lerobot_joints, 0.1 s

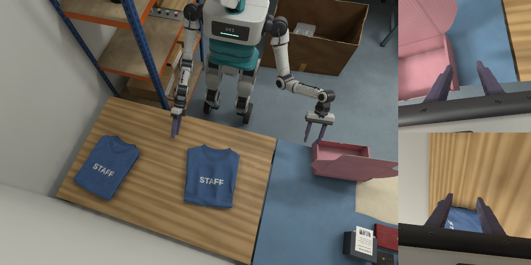R joints 31 2 -15 89 -2 -71 106, 682 -167 128, 75 1 -67, -67 0 -75, 55. L joints 26 21 42 94 18 -97 -38, 507 576 138, 58 9 -81, 6 -100 -7, 55. Torso joints 389. Base. Camera 1155 213 1397, -38 -18 -91, -31 95 -6
{"right_j1.pos": 31.1, "right_j2.pos": 2.2, "right_j3.pos": -15.5, "right_j4.pos": 88.5, "right_j5.pos": -2.3, "right_j6.pos": -71.4, "right_j7.pos": 106.1, "right_grip.pos": 43, "left_j1.pos": 26.3, "left_j2.pos": 20.5, "left_j3.pos": 42.4, "left_j4.pos": 93.9, "left_j5.pos": 17.6, "left_j6.pos": -96.8, "left_j7.pos": -38.1, "left_grip.pos": 43, "t1.pos": 389.4, "forward.pos": 0.0, "left.pos": 0.0, "turn_left.pos": 0.0}

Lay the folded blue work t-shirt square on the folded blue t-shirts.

{"right_j1.pos": 31.1, "right_j2.pos": 2.2, "right_j3.pos": -15.5, "right_j4.pos": 88.5, "right_j5.pos": -2.3, "right_j6.pos": -71.4, "right_j7.pos": 106.1, "right_grip.pos": 43, "left_j1.pos": 27.8, "left_j2.pos": 22.7, "left_j3.pos": 44.8, "left_j4.pos": 90.0, "left_j5.pos": 17.6, "left_j6.pos": -96.9, "left_j7.pos": -36.4, "left_grip.pos": 43, "t1.pos": 389.4, "forward.pos": 0.1, "left.pos": 0.0, "turn_left.pos": 0.0}
